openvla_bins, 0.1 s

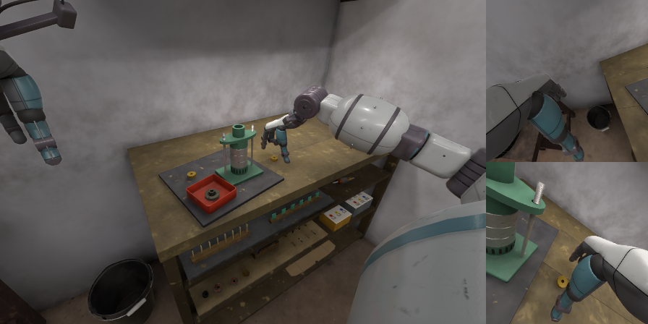R 125 -41 833, 0 85 53, -58 -43 69, 79, tips 21 -10 153, 21 125 154, 8 55 93. L -361 -34 368, 0 85 53, 79 33 -52, 119, tips 22 14 152, 30 -130 154, 6 -130 154. Camera 448, 0 -85 -53

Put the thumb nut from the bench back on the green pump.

128 130 129 128 128 128 138 128 131 128 128 125 128 128 128 128 128 128 128 128 128 128 255 128 128 128 128 128 128 128 128 128
